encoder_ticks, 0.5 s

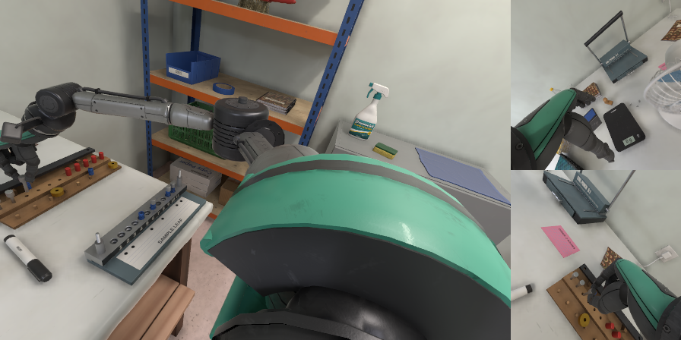R joints 93 60 -85 77 89 -45 -5, 667 -345 829, 5 2 -100, 94 34 5, 2, tips 15 33 124, 16 57 126, 6 44 70, -10 40 62, -21 39 56. L joints 103 54 -45 106 73 -108 41, 516 242 1132, 0 0 -100, -100 0 0, 96, tips 15 12 123, 21 -106 124, 4 -106 125, -13 -107 122, -28 -104 102. Torso joints 167. Base. Head -72 30. Camera 129 -86 1228, 15 -82 -55, -93 -31 21
3106,2735,1078,2920,3065,1534,1988,2,15,33,124,16,57,126,6,44,70,-10,40,62,-21,39,56,3222,2657,1535,3256,2876,817,2519,96,15,12,123,21,-106,124,4,-106,125,-13,-107,122,-28,-104,102,167,0,0,2048,1230,2390

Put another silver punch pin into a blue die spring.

3102,3003,1111,3232,3050,1504,2051,0,16,41,122,18,48,123,7,44,64,-10,41,58,-21,40,52,3222,2657,1535,3256,2876,817,2519,96,15,12,123,21,-106,124,4,-106,125,-13,-107,122,-28,-104,102,167,0,0,2048,1230,2390
